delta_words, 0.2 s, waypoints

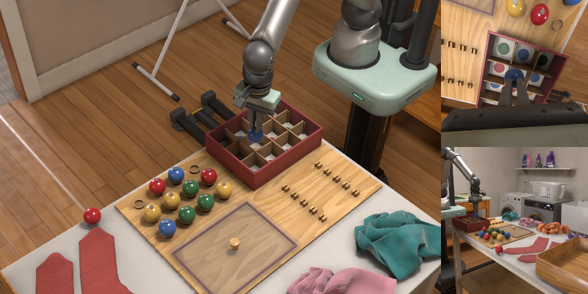R 82 1130 1182, 0 100 0, -89 0 46, 8. Base. Camera 1275, -1 72 70, 100 1 0

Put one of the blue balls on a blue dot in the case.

R right 48 away 10 cw 8 close 8
